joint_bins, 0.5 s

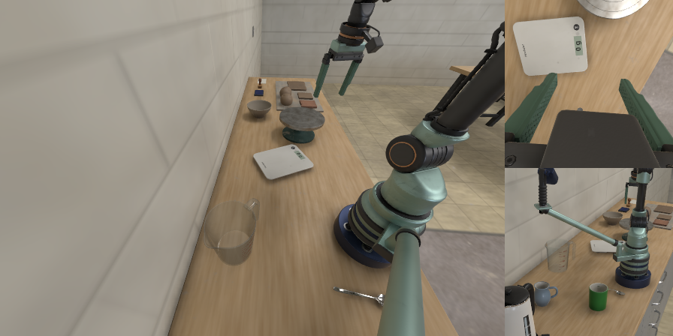R joints 26 -10 108 74 3, 317 -155 1201, 11 -6 -99, -48 -88 -1, 80. Camera 43 407 1411, 55 -47 -69, -65 -76 0

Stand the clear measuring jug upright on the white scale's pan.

68 115 150 113 120 255
